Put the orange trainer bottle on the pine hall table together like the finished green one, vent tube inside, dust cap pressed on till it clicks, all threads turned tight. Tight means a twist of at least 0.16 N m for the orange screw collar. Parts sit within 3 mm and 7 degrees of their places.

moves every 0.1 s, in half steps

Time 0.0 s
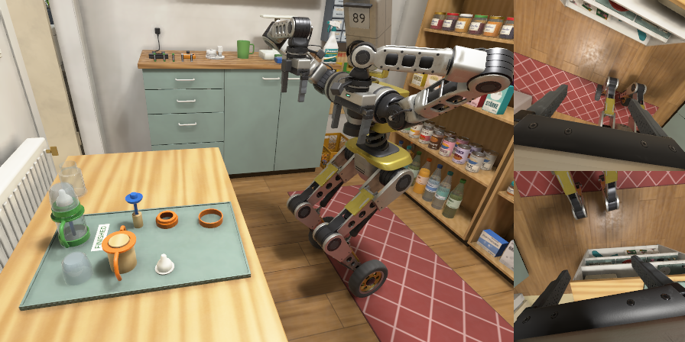C528 R535570521500600500542500409110e520528590 L571580462500600500459500591110e640526441

hold
R500496500 L500496500
R500484500e500484500 L500484500e500484500
R500468500e500468500 L500468500e500468500
R500458500e500458500 L500456500e500458500
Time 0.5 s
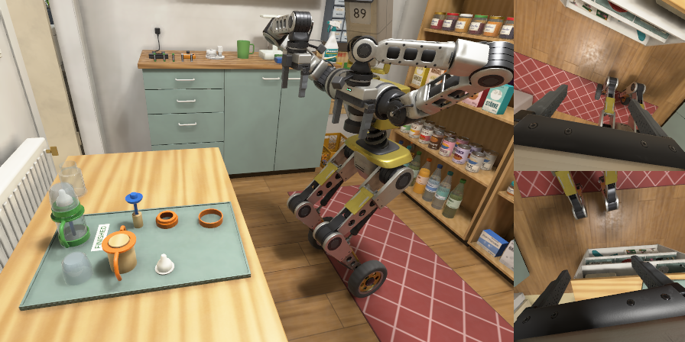C528 R535565521500600500541500409110e520525590 L571575462500600500459500591110e640523441

R500450500e502456499 L500450500e501456502
R500450500e502456499 L500450500e501456502
R500456500e500458500 L500458500e500458500
R500460500e500458500 L500460500e500458500
R500460500e500458500 L500460500e500458500
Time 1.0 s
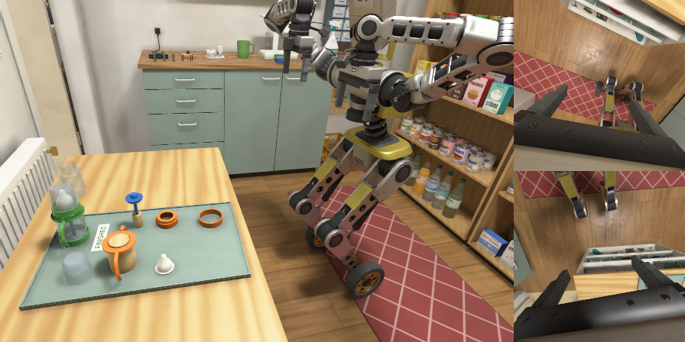C528 R535552521500600500542500409110e521513590 L571562462500600500459500591110e640511441

R500460500e500460500 L500460500e500458500
R500460500e500460500 L500460500e500460500
R500462500e500462500 L500462500e500462500
R500470500e498464501 L500470500e499464498
R500486500e496476502 L500484500e498476496
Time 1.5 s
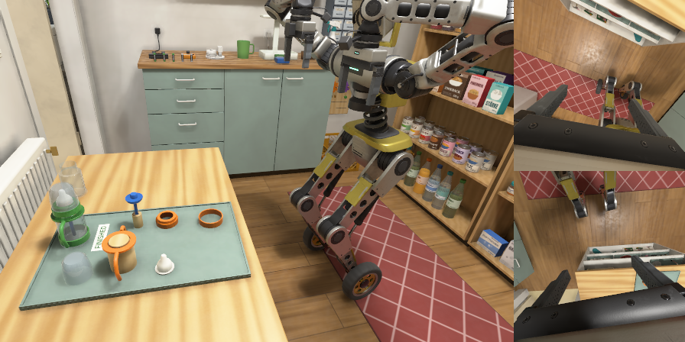C528 R535543521500600500542500409110e520502590 L571552462500600500459500591110e640500441

hold
hold
L500500500
hold
hold
B501500504
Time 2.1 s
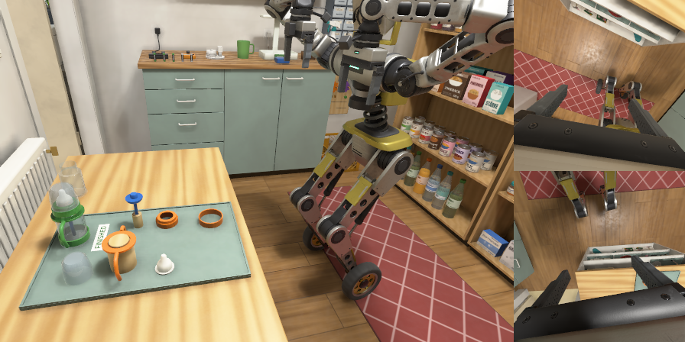C528 R535543521500600500541500409110e520501590 L571552462500600500459500591110e640499441

B502500514
B504500526
L502500499 B507500538
B509500548
R499500498 B510501557
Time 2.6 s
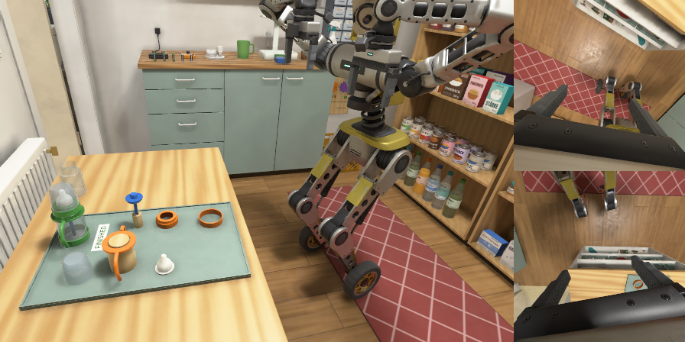C528 R537543511500600500551500414110e514501578 L579552457500600500449500586110e650499443

L502500499 B511501565
B512501571
R502500499 B513501574
B513501576
B513501575
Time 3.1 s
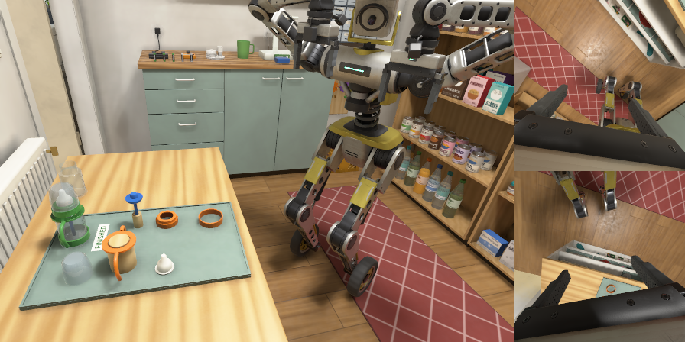C528 R546543488500600500573500431110e506501546 L601552447500600500427500569110e673499453

B512501572
B512500568
B511500561
B509501553
B507501543
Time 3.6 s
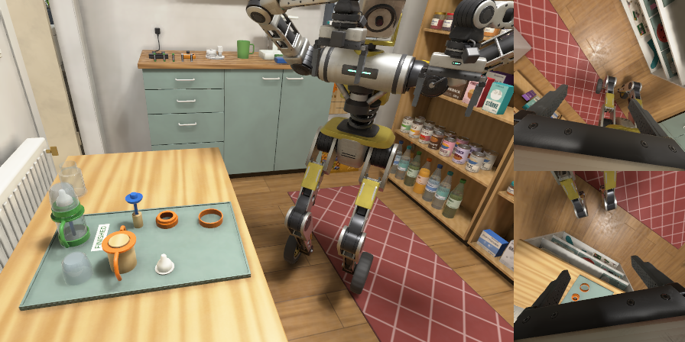C528 R557543471500600500586500450110e506501517 L620552444500600500414500550110e691499468

B505500532
R498500501 B503500520
B502500508
R498500501 L497500499 B507500501
B517500499
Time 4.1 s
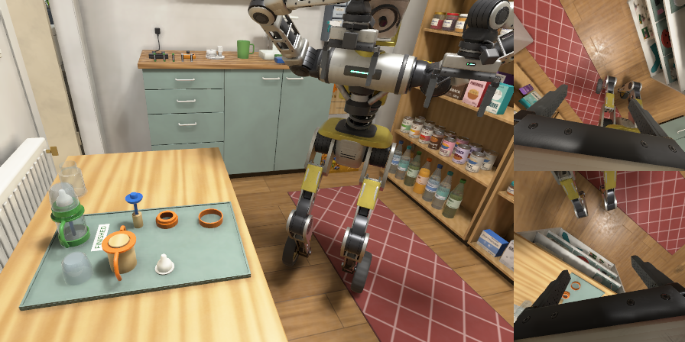C528 R563543465500600500590500457110e506501508 L628552443500600500410500543110e694499472

B529500500
B539500500
B548500500
B556500500
R499500498 B562500501
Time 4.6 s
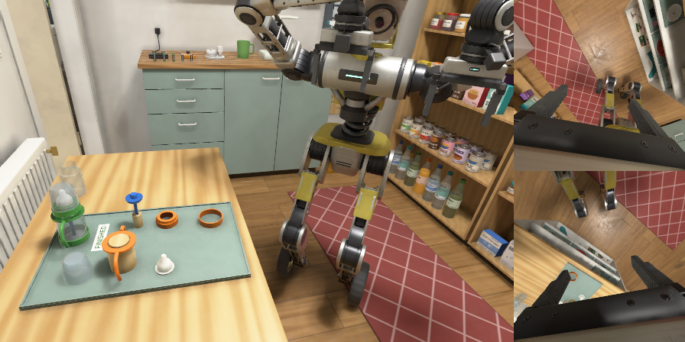C528 R553543445500600500590500457110e496501488 L618552423500600500410500543110e684499451

B564500501
B564500500
B562500500
B559500500
B553500501
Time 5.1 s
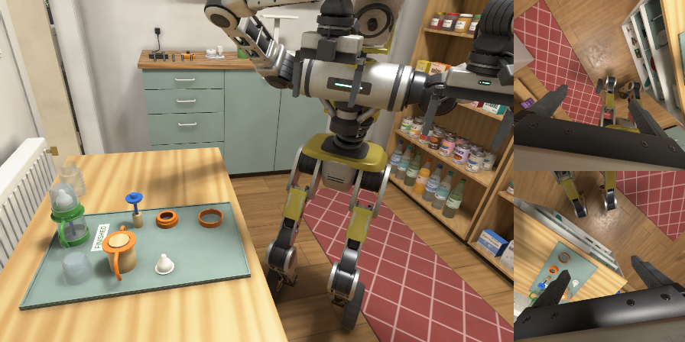C528 R538543413500600500590500457110e482501456 L603552391500600500410500543110e669499420

B545500501
B535500500
B524500500
B513500500
B504500498
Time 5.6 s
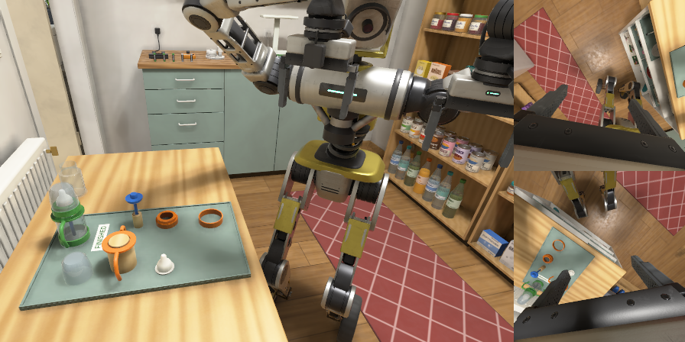C528 R530543397500600500591500457110e474501440 L596552375500600500409500543110e662499404

B499500493
B499500487
B500500479
B501500472
R498500501 B501500465
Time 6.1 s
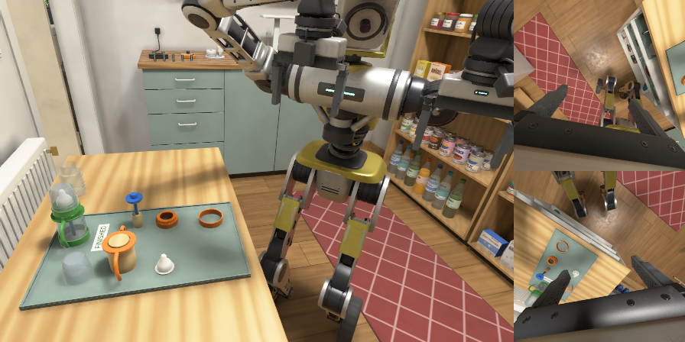C528 R526543400500600500588500452110e473501447 L590552374500600500412500548110e658499399

B500500459
B500500452
B500500447
L498500501 B500500442
B500500437
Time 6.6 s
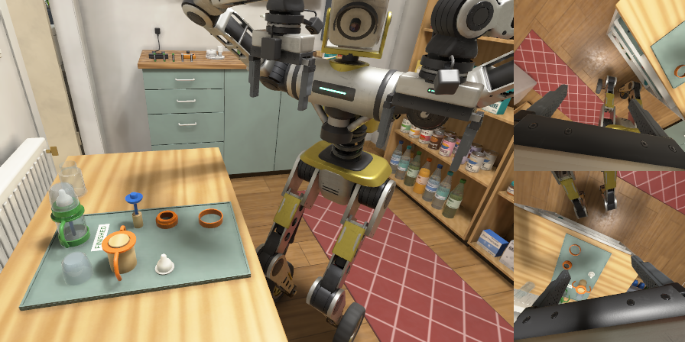C528 R513543409500600500577500436110e469501465 L571552372500600500423500564110e642499383

B500500432
R498500501 B500500428
B500500424
B500500422
B500500420
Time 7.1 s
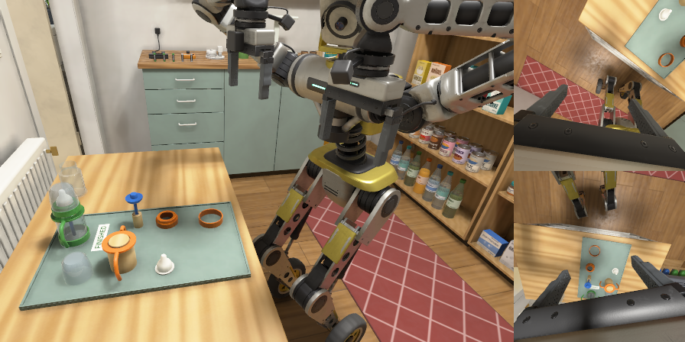C528 R497543428500600500556500417110e471501494 L543552376500600500444500583110e614499367

B500500418
L498500501 B500500417
B500500417
B500500418
B500500419
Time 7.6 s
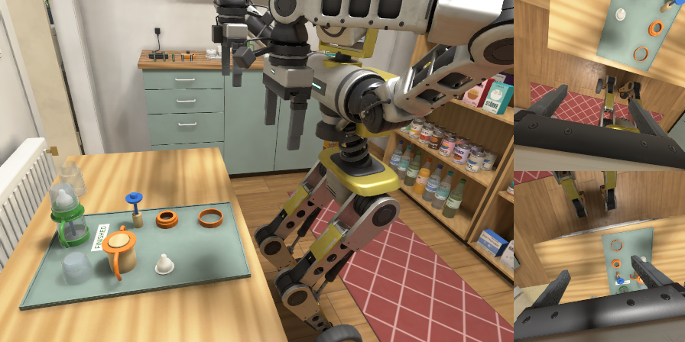C528 R487543453500600500528500404110e482501524 L513552390500600500472500596110e578499358

B500500420
B500500422
B500500425
B500500429
B500500433
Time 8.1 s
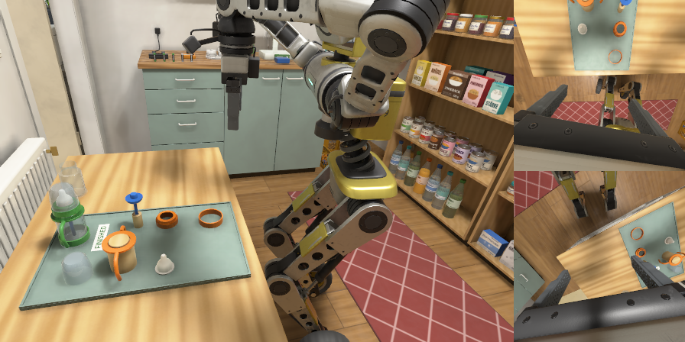C528 R484543478500600500498500400110e501501547 L491552410500600500502500600110e545499361

B500500437
L501500497 B500500442
B500500447
B500500453
B500500460
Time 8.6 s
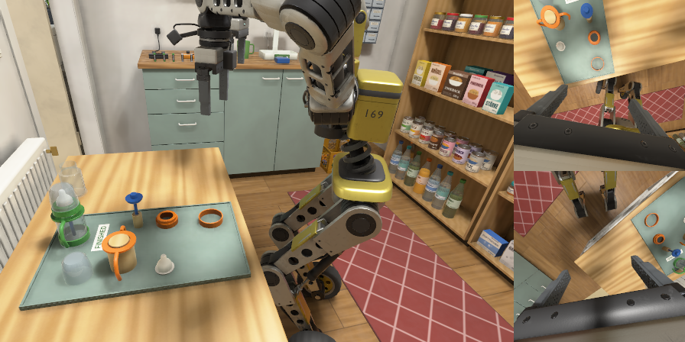C528 R487543496500600500477500403110e518501560 L480552428500600500523500597110e521499369

R499500498 B500500467
B500500473
B500500480
B500500487
L501500497 B500500494
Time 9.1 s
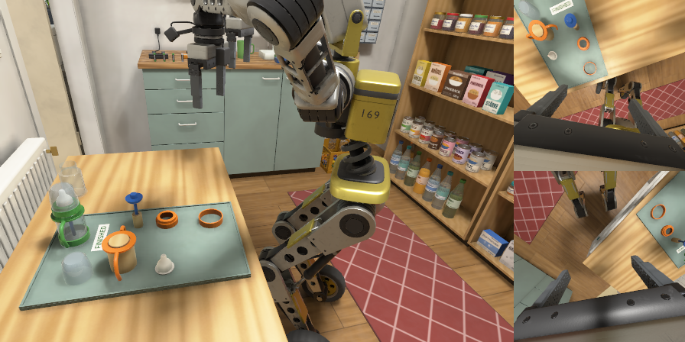C528 R490543504500600500468500405110e527501564 L476552436500600500532500595110e512499374

hold
hold
hold
hold
R497508497495502498465 L491516482502500504478
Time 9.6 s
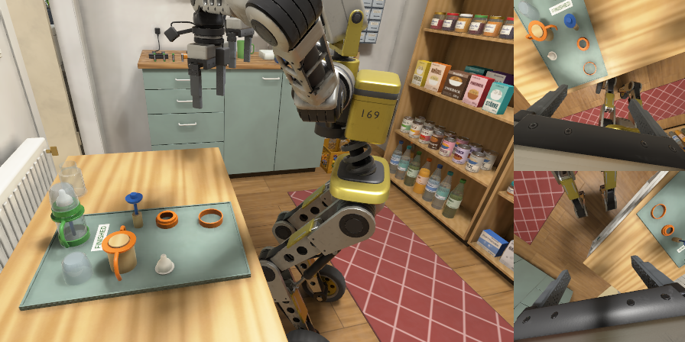C528 R490543504500600499468500405110e527501564 L476553436499600500532500595110e511499373

R495514493490502496500 L480532463502498510500
R492522490485504495500 L471546445504496516500
R489526489482506492500 L466556434504496520500
R488528487482506492500 L468554438503496518500
R488526487482506494500 L471548445502498516500
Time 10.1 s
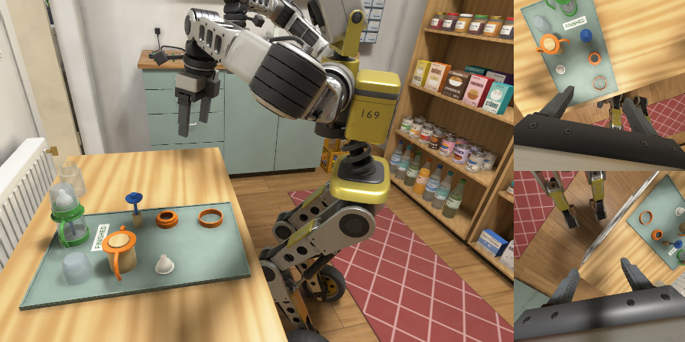C528 R487549501506599484463487408075e524507568 L467566420485599504529501596088e514521359

R490524491484506493500 L473544451502498514500
R492522490487504495500 L471538462502498514500
R492518490488504496500 L470534469501498513500e475656513
R493516494488504496500 L474532469501498513500e498614516
R493518494487506495500 L467534472501496513500e513572510
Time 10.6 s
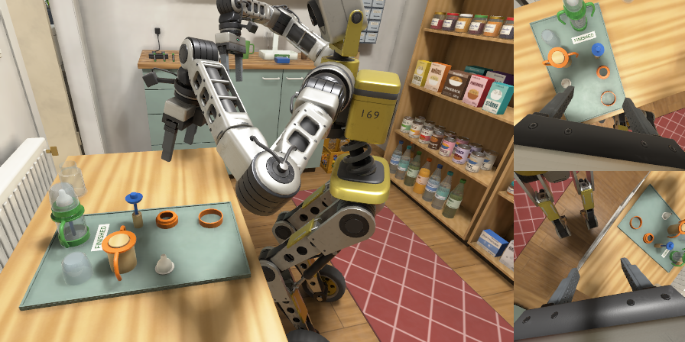C528 R485555499509595471458478412075e522514571 L460576411472596507528501596088e510561358

R489524489484508493500 L441538488502496516500e510532504
R488528487482510492500 L420538505503496518500e498498501
R488524487482508492500 L421528519502496516500e486468497
R489520489484508493500 L430518529503496514500e474474504
R489522489482510494500 L427516532503496514500e458514524
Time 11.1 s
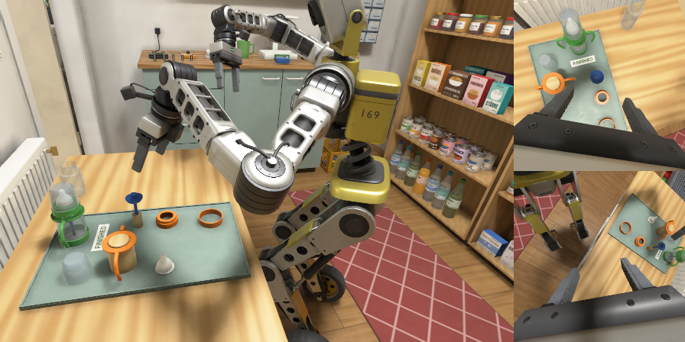C528 R482561495512589456449467420075e521521574 L440584415459591508524502597088e508561359

R488526487482510492500 L416518539504498516500e447550544
R486526486479510491500 L409520546505498517500
R486526486479512491500 L407522547503496518500
R487526488479512491500 L407522547503496518500
R487526488481512491500 L407522547505498517500
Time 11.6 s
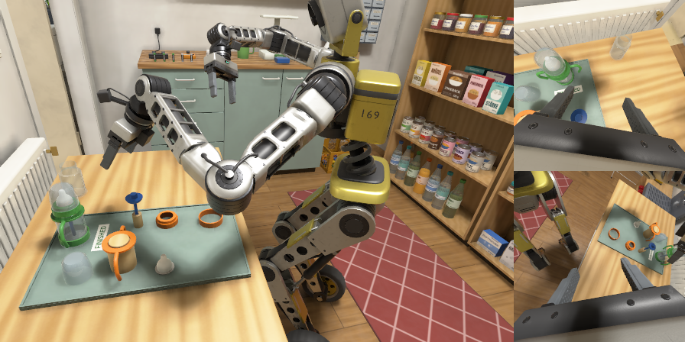C528 R478569492514577438438458434075e520532578 L416590427445583510521502598088e493574374

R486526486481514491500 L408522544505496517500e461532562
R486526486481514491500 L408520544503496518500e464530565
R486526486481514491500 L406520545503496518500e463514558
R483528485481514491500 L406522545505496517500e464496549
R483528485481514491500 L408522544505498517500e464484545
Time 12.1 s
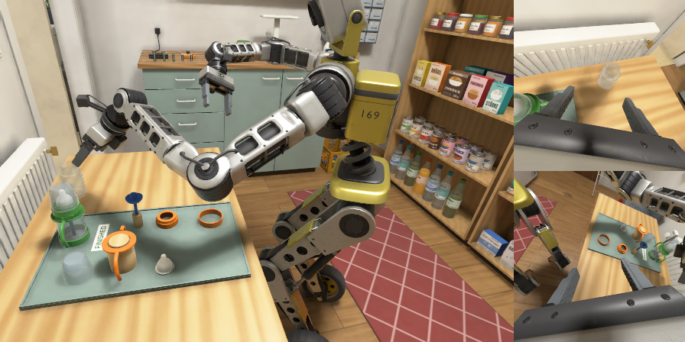C528 R474576488511563423426454451075e520542580 L390596440433573511518502598088e483578390

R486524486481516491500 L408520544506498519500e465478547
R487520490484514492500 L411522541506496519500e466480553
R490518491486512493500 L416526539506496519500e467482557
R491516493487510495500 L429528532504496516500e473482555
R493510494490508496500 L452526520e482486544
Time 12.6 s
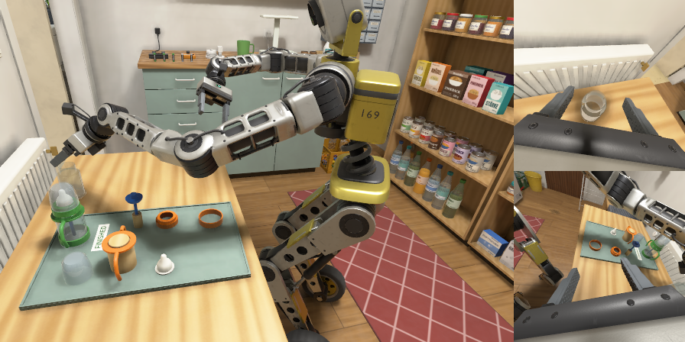C528 R471581485506552415418453466075e521551581 L370603450423563512516501599088e474573405

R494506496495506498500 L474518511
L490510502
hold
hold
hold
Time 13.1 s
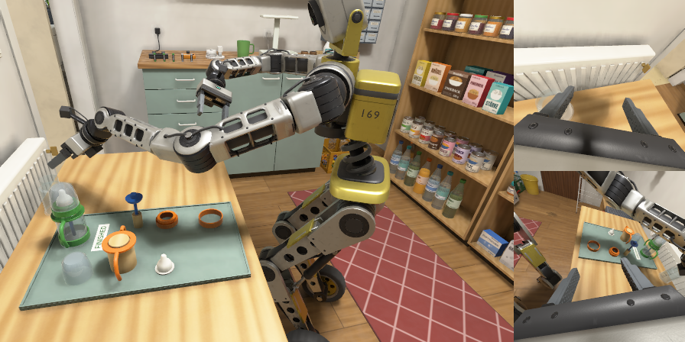C528 R470582485504550413417453469075e522553581 L367605451422562512515500599088e472572409

L511500485500492500486
L524502469500482500500
L537504452500472500500
L544506443500466500500
L545504440500466500500
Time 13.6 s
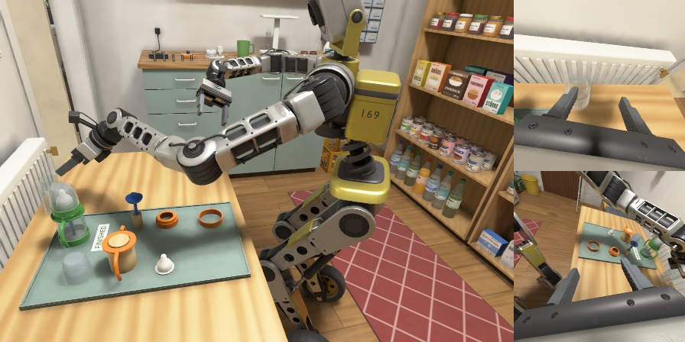C528 R470582485504550413417453469075e522553581 L375606440421562494493500600074e476575401

L542504444500468500500e514498462
L534504456500474500500e509492470
L524502469500482500500e504490479
L511502485e502492488
hold
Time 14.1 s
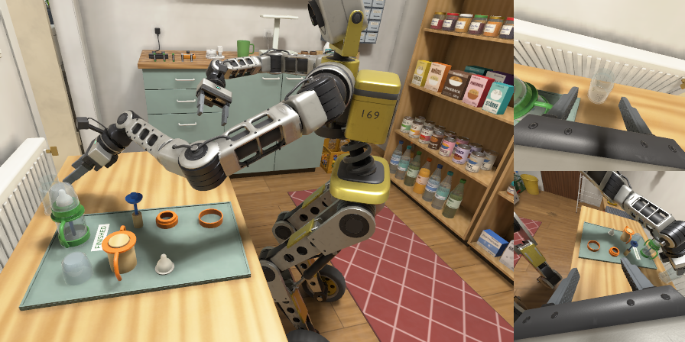C528 R470582485504550414417453469075e522553581 L382607432423561481476500597074e478574394

L500500500
hold
R500502500499500498500 L497500499
R496504502492504497500 L480502498
R492506501486510497500 L458506498e483488527
R486510502479516496500 L444514495e475482539
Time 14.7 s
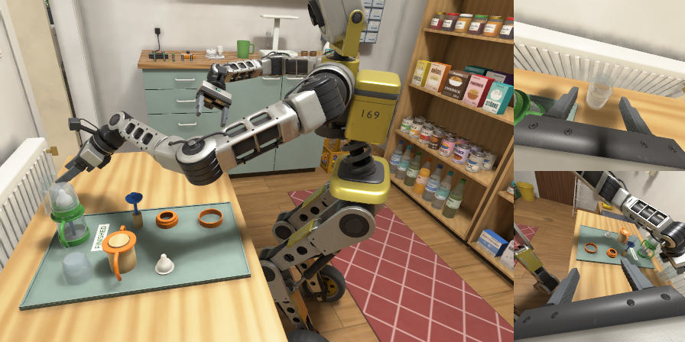C528 R469583485502545411415453475075e523556581 L377608431423561481476500597074e476573397

R483512501474520494500 L440518492e475480545
R482516503473522492500 L451522492e478482541
R480516504473524492500 L465520493e484486535
R480518504474526489500 L478516494e489488522
R479518507476526488500 L488510498500500500460
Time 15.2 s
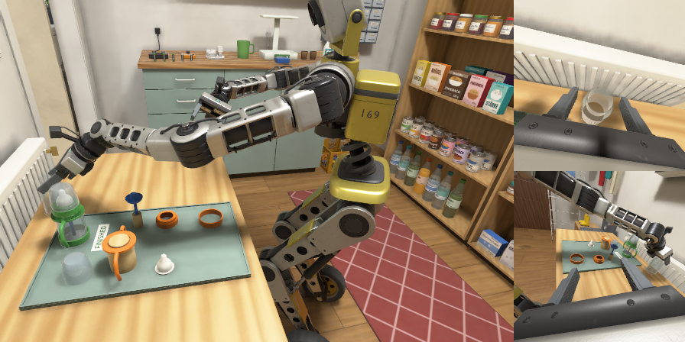C528 R464587486482520404409459508075e530569583 L365613429423561481476500597074e471568407

R479518507478526489500 L495504498500498500460
R479520507478526489500 L498498501500500500465
R477522507480528489500 L505480502500500500500
R476524510482530488500 L516462507
R476524510484530487500 L546468518500496500500
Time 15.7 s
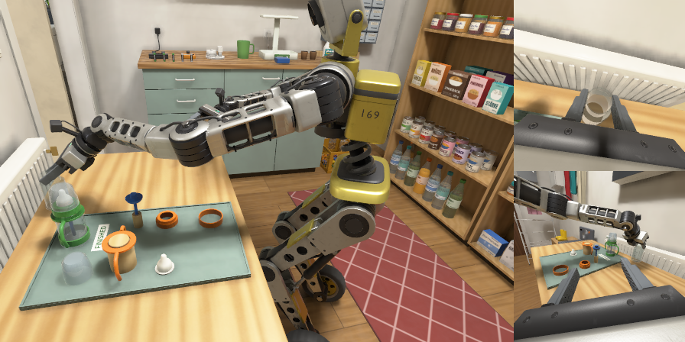C528 R458592488461507408411471536075e537582582 L366609430424561481476500597041e471567405

R476526510486530486500 L577488529500494500500
R476526510488532486500 L592500535500494500500
R474528511489532485500 L598500538500494500500
R473530513492532486500 L600502539500494500500
R475532513494534485500 L602504538499494498500
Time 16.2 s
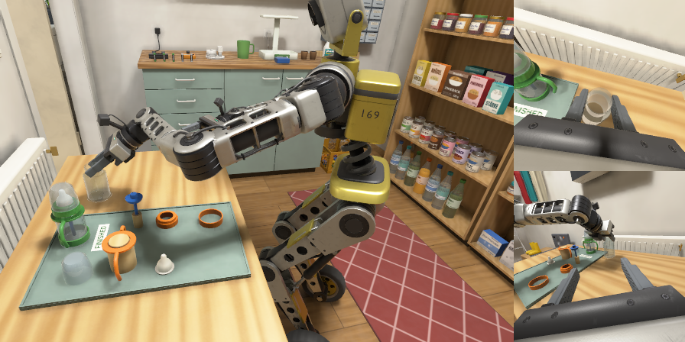C528 R450601492434505425425490566075e542590579 L394607440424561477470500596041e476568394

R475532513496534484500 L602502538499492498500
R476534514498532484500 L601502541500492500500e501506502
R476532514500532485500 L599502541500494500500e492490508
R479530513503530486500e492506486 L598502539499494498500e485478515
R485522511502522488500 L592504534499494498500e481474523
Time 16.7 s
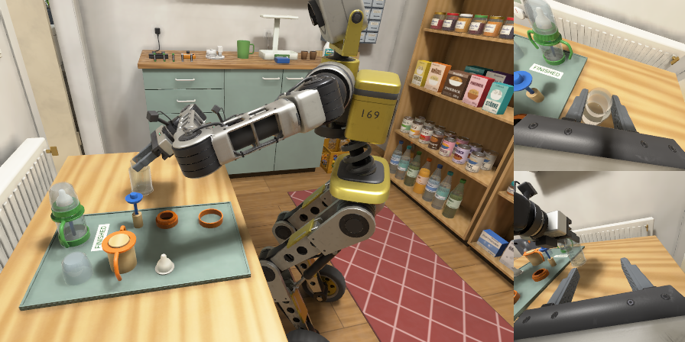C528 R444610495416515448447499585075e541593575 L421607451426561473465500594041e475567395

R492518506501516493500 L579508530500494500500e482480529
R497510503502508495500 L551520520e487488525
R499502503 L524530512499498498500e491494519
L508528503e494494511
L503518501e496494506
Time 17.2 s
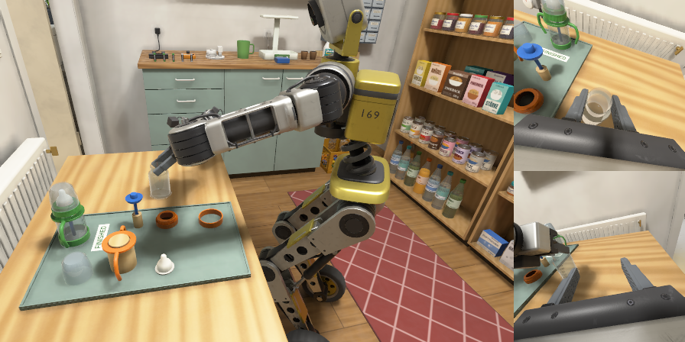C528 R443611496414518452451500587075e540593574 L431613454427562471463500593041e472564400

Le498496505
hold
hold
L500502500500500500533
hold
hold
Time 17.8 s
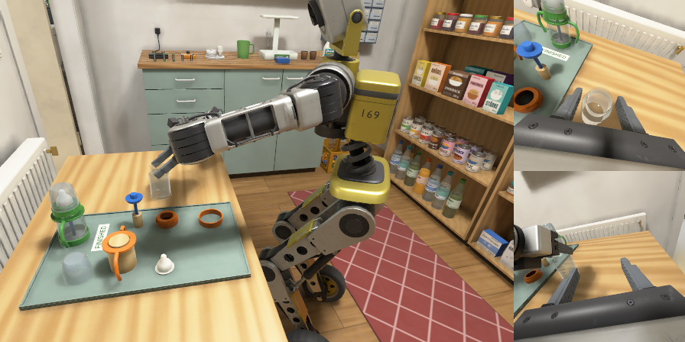C528 R443611496414518452451500587075e540593574 L431614454427562470463500593074e472564400

hold
L502488499503498497500
L504470498507496491500e495468493
L513456490511492485514e494444485
L529456482515488479500e501444471
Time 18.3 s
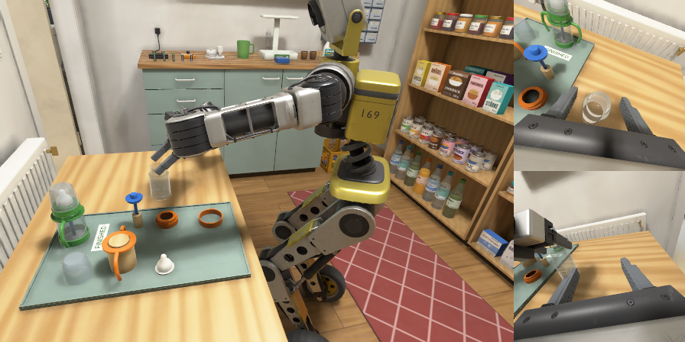C528 R443611496414518452451500587075e540593574 L432608454432568471460498591088e471557398

L541468472517486473500
L545486468517486473500
L550502464517486473500
L556512462517486473500
L562520457517486473500
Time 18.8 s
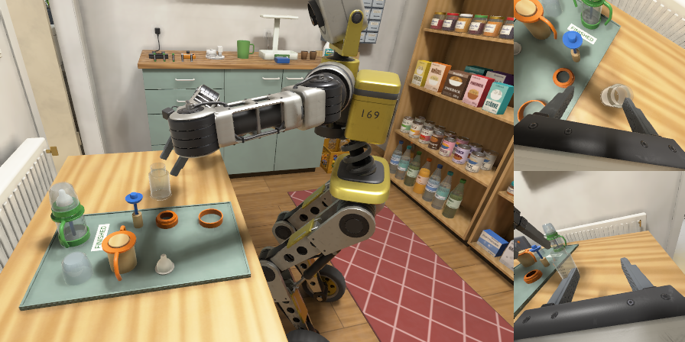C528 R443611496414518452451500587075e540593574 L444604446452585476449495586088e477552386

L568528455519486473500
L569530452519486473500
L569530452517486473500
L566528456517486473500
L558526463517486473500
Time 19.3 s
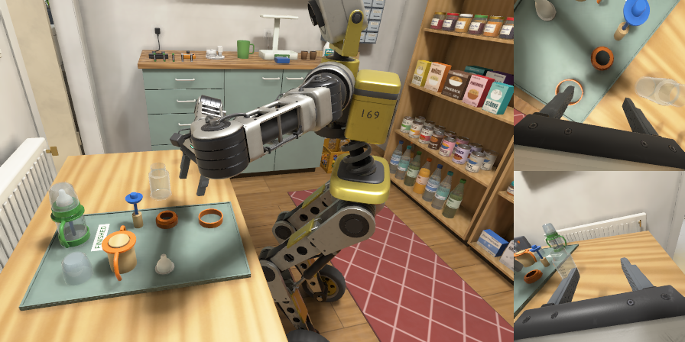C528 R443611496414518452451500587075e540593574 L464613432480597489435496576088e492552368

L553526465515486474500
L549528467514488477500
L541528472513492484500
L531528481507496491500
L517522489504498494500
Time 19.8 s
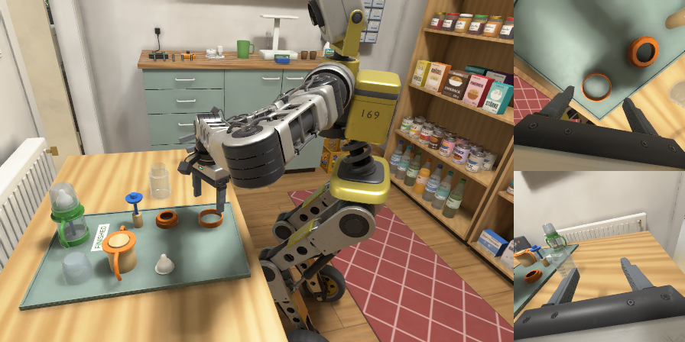C528 R443611496414518452451500587075e540593574 L475619424498600499428499570088e504550359

L507510495
L501502497499498498500
hold
hold
R504506472500502500500 L499518503
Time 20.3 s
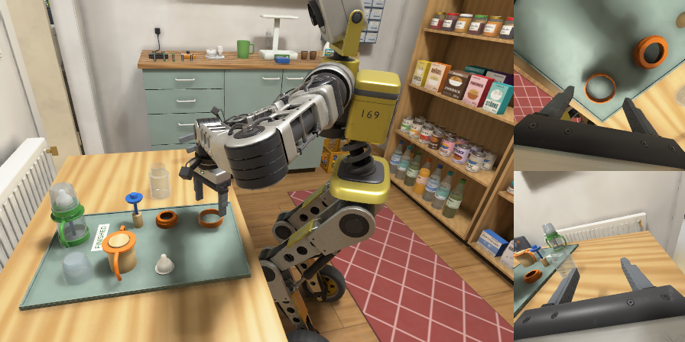C528 R443611496414518452451500587075e540593574 L477622423500600500427500569088e505550359

R508514445 L499536503
R510520420500502500500 L499540503
R513524406 L499534503
R515526401500504500500 L500524500
R514524408 L502514499500500500462
